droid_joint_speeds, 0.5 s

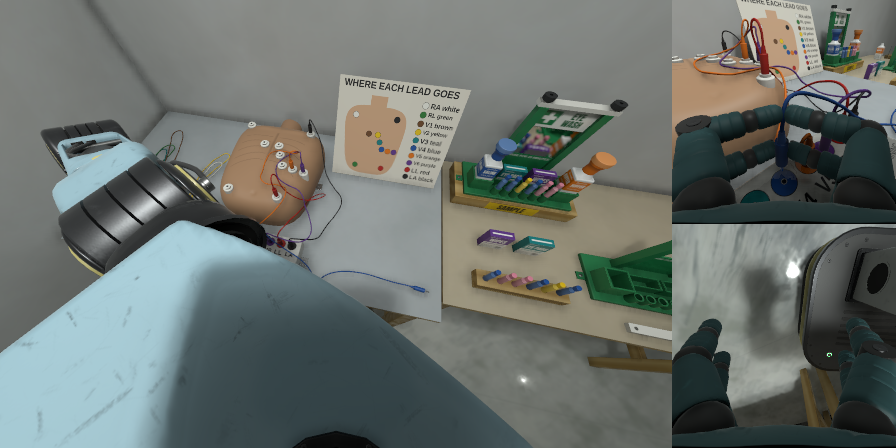R joints -43 7 0 58 -163 18 75, -52 -290 510, -5 0 -100, -5 100 0, 112, tips 19 -66 131, 19 66 131, -19 66 131, -19 -66 131. L joints 3 79 -111 94 78 103 71, 182 411 874, 98 -20 -4, -21 -98 -1, 0, tips 19 7 109, 19 -8 109, -19 -13 109, -19 9 108. Torso joints 759. Base. Head 40 62. Camera 98 43 1440, 36 30 -88, 64 -77 0

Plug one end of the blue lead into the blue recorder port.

[0.00, 0.00, 0.00, 0.00, 0.00, 0.00, 0.00, 0.00, 0.000, 0.000, 0.000, 0.000, 0.000, 0.000, 0.000, 0.000, 0.000, 0.000, 0.000, 0.000, -0.04, 0.03, -0.02, 0.03, -0.03, 0.06, -0.02, 1.00, 0.000, 0.000, 0.000, 0.000, 0.000, 0.000, 0.000, 0.000, 0.000, 0.000, 0.000, 0.000, 0.000, 0.000, 0.000, 0.000, 0.00, 0.00]
